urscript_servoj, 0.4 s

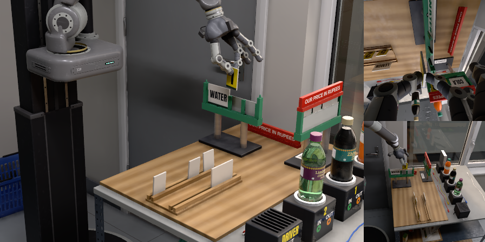R joints -44 17 2 117 -33 32 -26, 481 369 321, 37 12 -92, 6 99 15, 1, tips 0 -15 176, 30 100 174, 0 9 178, -30 100 174. Torso joints 880. Base. Camera 1774 -1085 865, -68 64 -36, 68 73 1
servoj([-0.7733, 0.3047, 0.0428, 2.0402, -0.5846, 0.5588, -0.4537])
rq_move(254)
set_thumb([0.000, -0.015, 0.176])
set_index([0.030, 0.100, 0.174])
set_middle([0.000, 0.009, 0.178])
set_ring([-0.030, 0.100, 0.174])
set_torso([0.880])
set_base([0.000, 0.000, 0.0000])

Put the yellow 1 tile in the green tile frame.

servoj([-0.8484, 0.3818, 0.0308, 2.0314, -0.6568, 0.4454, -0.3731])
rq_move(255)
set_thumb([0.000, -0.010, 0.174])
set_index([0.030, 0.100, 0.173])
set_middle([0.000, 0.003, 0.175])
set_base([0.000, 0.000, 0.0001])
